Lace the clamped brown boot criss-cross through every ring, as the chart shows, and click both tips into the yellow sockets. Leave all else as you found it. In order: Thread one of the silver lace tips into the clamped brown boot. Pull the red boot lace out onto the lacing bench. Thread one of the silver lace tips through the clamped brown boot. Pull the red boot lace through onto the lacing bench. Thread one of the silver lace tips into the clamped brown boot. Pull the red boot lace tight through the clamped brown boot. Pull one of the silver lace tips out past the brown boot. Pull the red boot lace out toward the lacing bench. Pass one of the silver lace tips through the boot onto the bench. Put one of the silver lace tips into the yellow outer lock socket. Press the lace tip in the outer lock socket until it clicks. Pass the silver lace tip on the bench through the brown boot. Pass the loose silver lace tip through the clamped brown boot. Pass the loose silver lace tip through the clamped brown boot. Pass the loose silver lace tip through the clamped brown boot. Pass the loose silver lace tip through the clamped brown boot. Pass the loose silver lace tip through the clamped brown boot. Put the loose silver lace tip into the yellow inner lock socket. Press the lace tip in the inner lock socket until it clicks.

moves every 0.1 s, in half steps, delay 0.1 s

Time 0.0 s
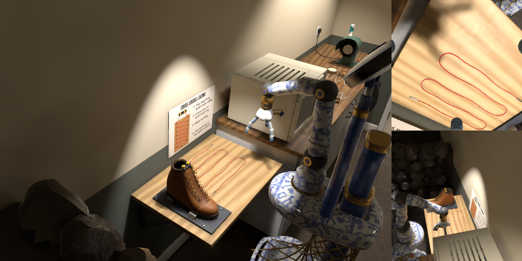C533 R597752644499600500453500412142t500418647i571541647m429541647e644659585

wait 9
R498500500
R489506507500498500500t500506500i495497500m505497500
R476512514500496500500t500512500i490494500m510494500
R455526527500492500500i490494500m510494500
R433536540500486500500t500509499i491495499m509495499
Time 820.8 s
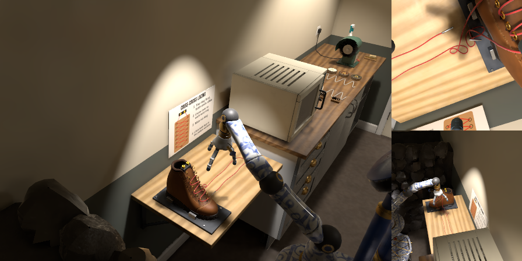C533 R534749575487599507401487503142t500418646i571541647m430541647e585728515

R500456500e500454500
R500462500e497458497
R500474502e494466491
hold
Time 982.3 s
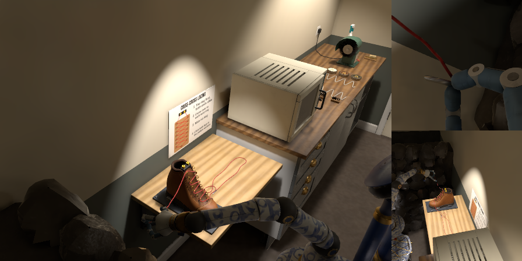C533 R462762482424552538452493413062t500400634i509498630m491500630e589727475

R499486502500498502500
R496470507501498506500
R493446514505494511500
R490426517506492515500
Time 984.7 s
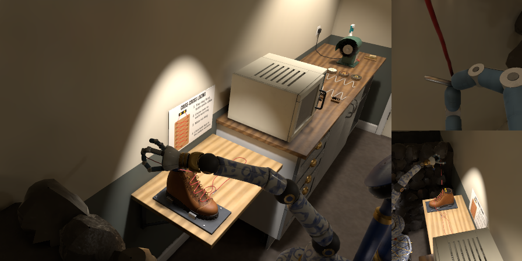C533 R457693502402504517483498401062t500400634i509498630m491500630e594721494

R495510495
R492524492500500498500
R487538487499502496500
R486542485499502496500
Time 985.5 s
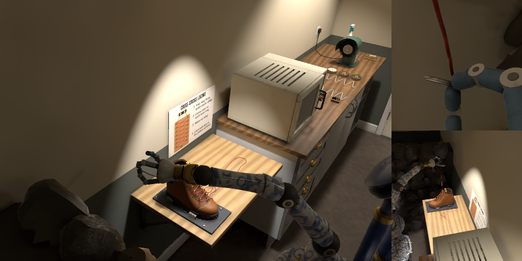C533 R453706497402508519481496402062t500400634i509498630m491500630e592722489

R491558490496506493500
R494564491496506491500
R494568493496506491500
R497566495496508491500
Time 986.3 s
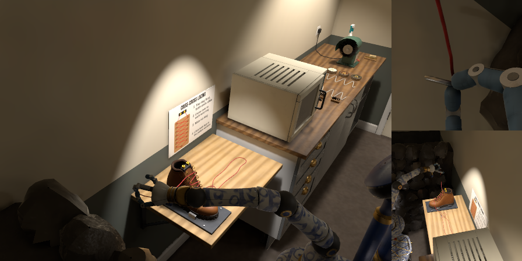C533 R450733494406521528470493405062t500400633i509498630m491500630e590725481

R497566497496508491500
R497564497496510493500
R497552495496508493500
R500536498
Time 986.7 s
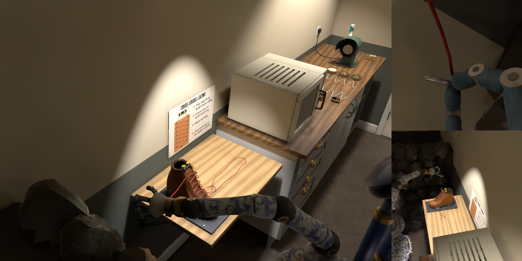C533 R449747494410528533464493407062t500400634i509498630m491500630e587728478

R500518500500502498500
hold
hold
hold
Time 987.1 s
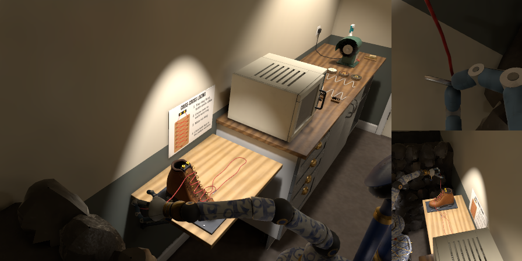C533 R449751493411529534463493407062t500400634i509498630m491500630e586730476

hold
hold
hold
hold
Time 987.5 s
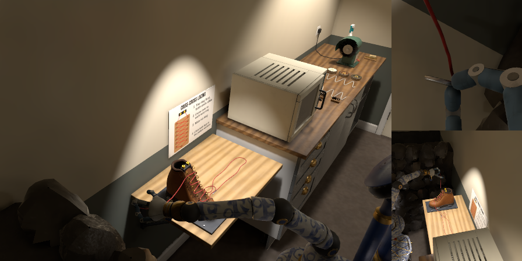C533 R449751494411530534463493408062t500400634i509498630m491500630e586730476

hold
hold
hold
hold
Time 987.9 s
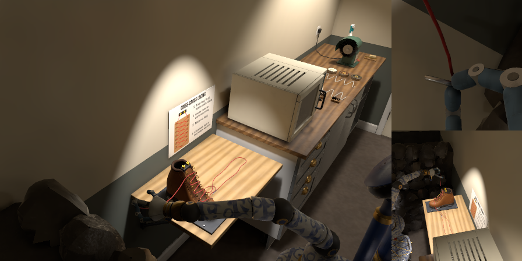C533 R449751494411530534463493407062t500400634i509498630m491500630e586730476

hold
hold
hold
R508500506499504496500
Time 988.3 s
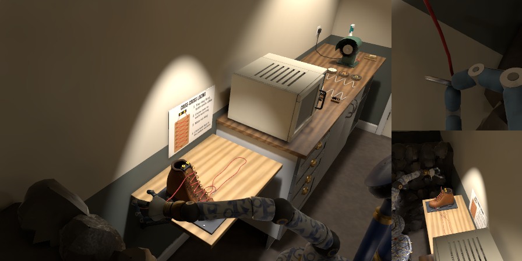C533 R449751494411530534463493407062t500400634i509498630m491500630e586730476

R516500517500510492500
R532500532500518484500
R545500543501526477500
R556502557504534472500
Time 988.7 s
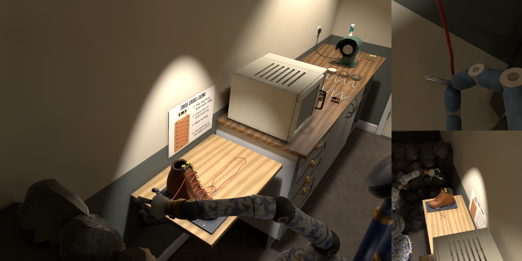C533 R454751498417536542454496411062t500400633i509498630m491500630e587729478

R562506564505538470500
R564506565508540472500
R566504565510542473500
R566506565514544474500
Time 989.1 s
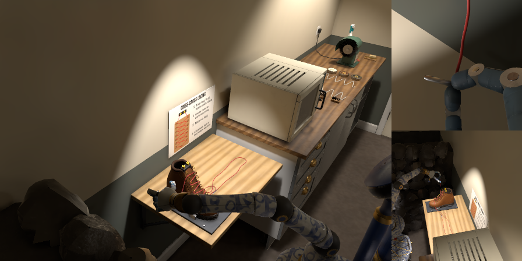C533 R467752512439548562434511426062t500400633i509498630m491500630e586729479

R564506565517542477500
R557508561516536482500
R549506559513530487500
R537506553510520491500
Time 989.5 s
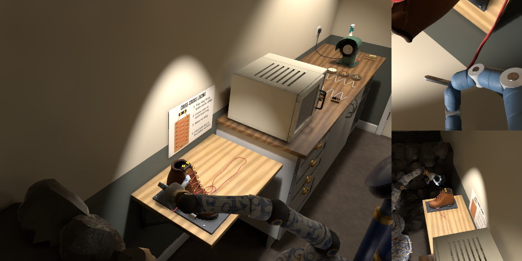C533 R480754525465548580420529448062t500400633i509498630m491500630e583733478

R527508547507512494500
R523508544
R519506545
R519506545
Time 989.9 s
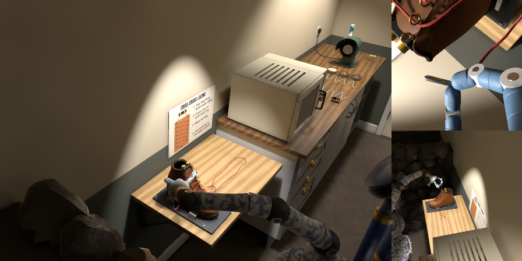C533 R486755535473546585417533455062t500400633i509498630m491500630e584732480

R518506541
R514506536
R513504528
R506504517
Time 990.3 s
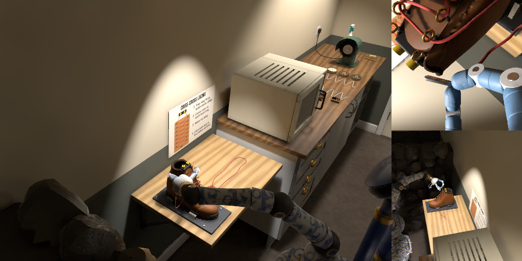C533 R489757544473546585417533455062t500400633i509498630m491500630e587728483

R503500505
hold
hold
hold
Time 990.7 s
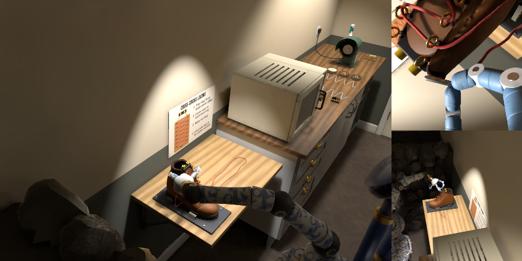C533 R490757545473546585417533455062t500400633i509498630m491500630e587727483

hold
hold
hold
hold
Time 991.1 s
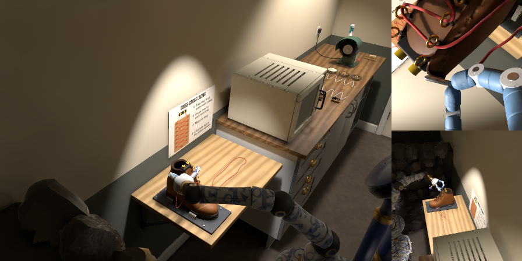C533 R490757545473546585417533455062t500400633i509498630m491500630e587727483

hold
hold
hold
hold
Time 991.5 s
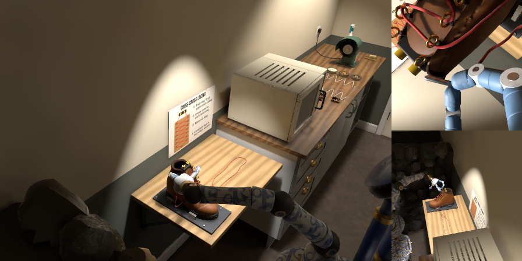C533 R490757545473546585417533455062t500400633i509498630m491500630e587727483

hold
hold
hold
hold
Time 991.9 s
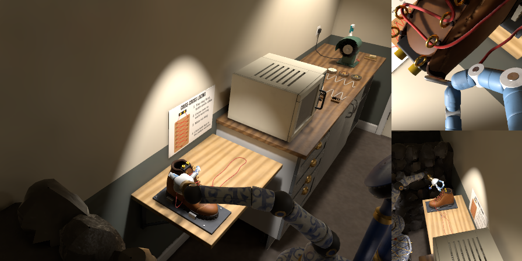C533 R490757545473546585417533455062t500400633i509498630m491500630e587727483

hold
hold
hold
hold
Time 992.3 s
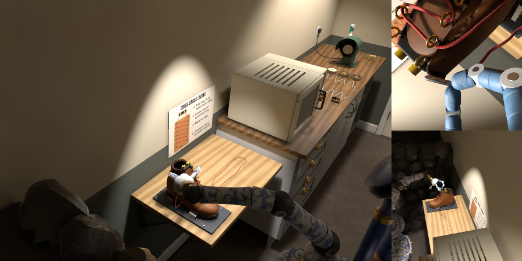C533 R490757545473546585417533455062t500400633i509498630m491500630e587727483

hold
R500500500497500505500
R500502502494498512500
R499502504488494519500
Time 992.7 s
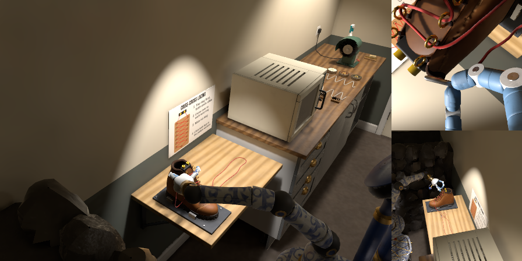C533 R489757545472546584416531455062t500400633i509498630m491500630e588727483

R499504506485490524500
R501502506487492522500
R505502505489494515500
R505500505494496508500
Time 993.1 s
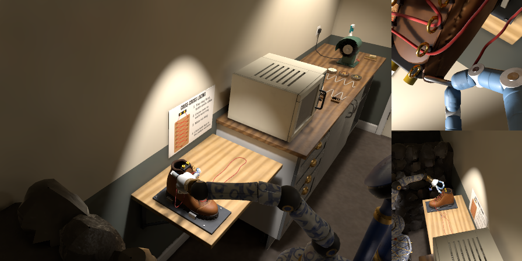C533 R489758546460548578415514449062t500400633i509498630m491500630e593722485

R506498507
hold
hold
hold
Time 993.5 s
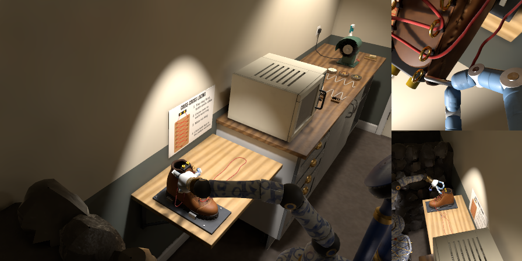C533 R490758547458549577416511447062t500400633i509498630m491500630e596720486

hold
hold
hold
hold
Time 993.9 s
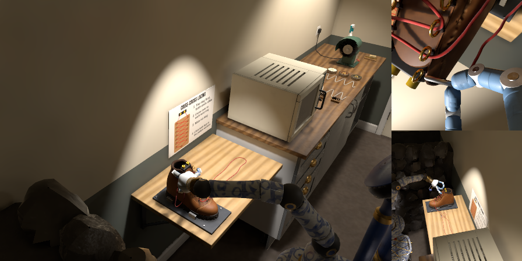C533 R490758547458549577416511447062t500400633i509498630m491500630e596720486

hold
R504498501
R507496503
R509496504
R507496504
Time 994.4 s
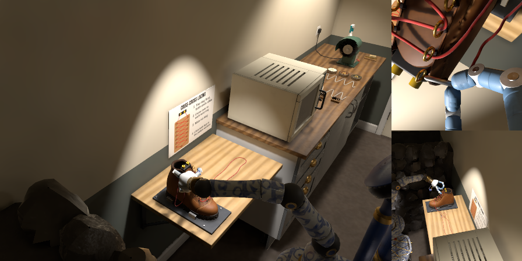C533 R491757547458549577416511447062t500400633i509498630m491500630e596719486

R508496506
R508496506
R510496506
R510496506
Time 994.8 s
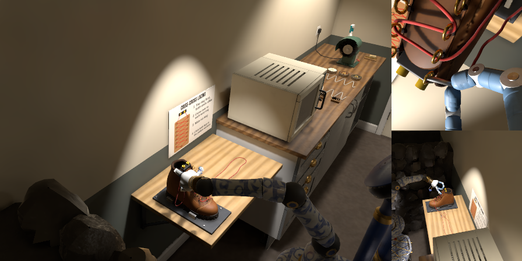C533 R492757548458549577416511447062t500400633i509498630m491500630e598718486

R508498506
R506498507
hold
hold
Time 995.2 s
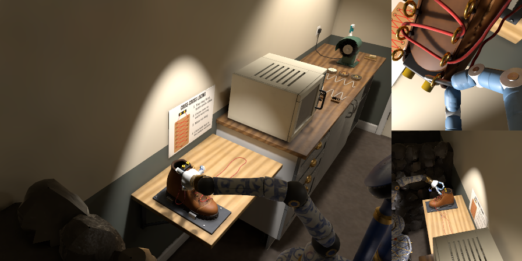C533 R494756549458549577416511447062t500400634i509498630m491500630e599717486

hold
hold
R502500500505498497500
R502502500510494491500
